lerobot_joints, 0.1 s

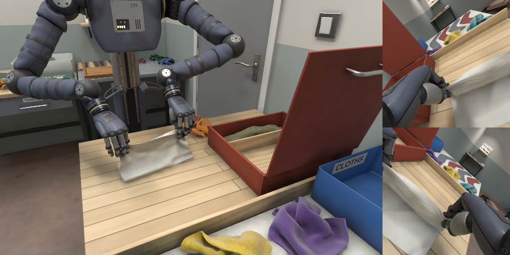R joints 17 37 -43 110 18 -52 35, 505 -127 892, 13 13 -98, 94 31 16, 0, tips 12 41 124, 21 47 124, 4 49 126, -12 47 121, -28 49 109. L joints 61 30 -105 112 7 -84 112, 476 73 892, 18 -4 -98, -97 -18 -17, 0, tips 14 -44 125, 21 -53 126, 4 -50 125, -12 -47 122, -27 -49 110. Torso joints 809. Base. Camera 1165 -195 1304, -81 37 -46, 41 91 1
{"right_j1.pos": 16.9, "right_j2.pos": 37.1, "right_j3.pos": -43.0, "right_j4.pos": 109.7, "right_j5.pos": 18.3, "right_j6.pos": -52.4, "right_j7.pos": 34.9, "right_grip.pos": 0, "right_thumb_x.pos": 12.3, "right_thumb_y.pos": 40.5, "right_thumb_z.pos": 123.6, "right_index_x.pos": 21.0, "right_index_y.pos": 46.7, "right_index_z.pos": 124.5, "right_middle_x.pos": 4.4, "right_middle_y.pos": 48.9, "right_middle_z.pos": 126.4, "right_ring_x.pos": -12.2, "right_ring_y.pos": 47.4, "right_ring_z.pos": 121.1, "right_little_x.pos": -27.9, "right_little_y.pos": 48.9, "right_little_z.pos": 109.3, "left_j1.pos": 60.6, "left_j2.pos": 29.8, "left_j3.pos": -105.0, "left_j4.pos": 112.1, "left_j5.pos": 7.1, "left_j6.pos": -84.4, "left_j7.pos": 111.7, "left_grip.pos": 0, "left_thumb_x.pos": 14.2, "left_thumb_y.pos": -43.9, "left_thumb_z.pos": 124.7, "left_index_x.pos": 21.4, "left_index_y.pos": -52.5, "left_index_z.pos": 126.3, "left_middle_x.pos": 4.2, "left_middle_y.pos": -50.2, "left_middle_z.pos": 124.7, "left_ring_x.pos": -12.5, "left_ring_y.pos": -47.4, "left_ring_z.pos": 122.0, "left_little_x.pos": -27.5, "left_little_y.pos": -49.4, "left_little_z.pos": 109.6, "t1.pos": 808.6, "forward.pos": 0.0, "left.pos": 0.0, "turn_left.pos": 0.0}

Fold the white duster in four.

{"right_j1.pos": 23.8, "right_j2.pos": 35.0, "right_j3.pos": -43.8, "right_j4.pos": 106.4, "right_j5.pos": 24.7, "right_j6.pos": -58.4, "right_j7.pos": 32.2, "right_grip.pos": 0, "right_thumb_x.pos": 19.9, "right_thumb_y.pos": 73.9, "right_thumb_z.pos": 105.4, "right_index_x.pos": 18.5, "right_index_y.pos": 27.5, "right_index_z.pos": 114.4, "right_middle_x.pos": 5.5, "right_middle_y.pos": 37.0, "right_middle_z.pos": 119.0, "right_ring_x.pos": -12.1, "right_ring_y.pos": 47.3, "right_ring_z.pos": 121.1, "right_little_x.pos": -27.9, "right_little_y.pos": 48.9, "right_little_z.pos": 109.4, "left_j1.pos": 63.7, "left_j2.pos": 30.9, "left_j3.pos": -101.3, "left_j4.pos": 110.0, "left_j5.pos": 15.9, "left_j6.pos": -80.6, "left_j7.pos": 106.4, "left_grip.pos": 0, "left_thumb_x.pos": 19.6, "left_thumb_y.pos": -80.6, "left_thumb_z.pos": 104.8, "left_index_x.pos": 18.9, "left_index_y.pos": -29.2, "left_index_z.pos": 115.8, "left_middle_x.pos": 4.9, "left_middle_y.pos": -40.2, "left_middle_z.pos": 119.5, "left_ring_x.pos": -12.4, "left_ring_y.pos": -48.0, "left_ring_z.pos": 121.9, "left_little_x.pos": -27.6, "left_little_y.pos": -49.4, "left_little_z.pos": 109.6, "t1.pos": 808.6, "forward.pos": 0.0, "left.pos": 0.0, "turn_left.pos": 0.0}
